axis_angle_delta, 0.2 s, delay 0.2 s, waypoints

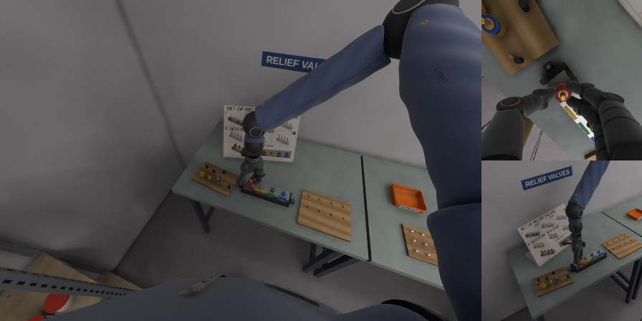R 626 17 74, 1 0 -100, 58 -82 0, 19, tips 0 -22 176, 15 20 178, -15 20 178. Base. Camera 135 6 825, 63 8 -77, 12 -99 0

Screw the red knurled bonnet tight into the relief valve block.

position: 0.2 -0.1 0.0; rotation: 0.01 0.01 -1.00 32.9; gripper: 0.5; thumb: 0.0 1.7 -0.6; index: 0.0 -1.5 -0.5; middle: 0.0 -1.4 -0.5
base: 0.0 0.0 0.0
